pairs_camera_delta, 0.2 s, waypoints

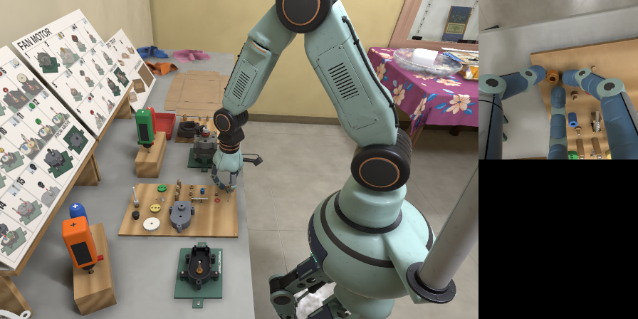R -39 86 960, -7 80 60, -59 45 -67, 19, tips 0 -25 147, 12 7 147, -12 7 146. Base. Camera 671, 8 -80 -60

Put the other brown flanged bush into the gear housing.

position x=+0 y=+3 z=+2 rotation rx=+0.0 ry=+0.0 rz=+0.1 grip=+1 thumb thumb_x=+0 thumb_y=+1 thumb_z=+0 index index_x=+0 index_y=+0 index_z=+0 middle middle_x=+1 middle_y=+0 middle_z=+0 | base forward=+0 left=+0 turn_left=+0.0
